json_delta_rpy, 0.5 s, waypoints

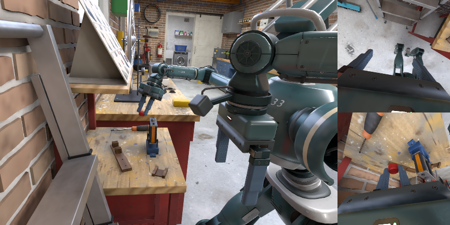R 466 -351 136, 37 33 -87, -81 57 -13, 26. L 320 266 227, 0 0 -100, 0 -100 0, 110. Base. Camera 493 573 444, -15 -94 -32, -99 13 6

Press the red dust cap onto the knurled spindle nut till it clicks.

{"right": {"position": {"x": -39.3, "y": 96.6, "z": 33.3}, "rotation": {"roll": 0.6, "pitch": 6.9, "yaw": 17.3}, "grip": 0.01}, "left": {"position": {"x": 0.0, "y": -0.1, "z": 0.1}}, "base": {"forward": 0.0, "left": -0.1, "turn_left": 0.0}}
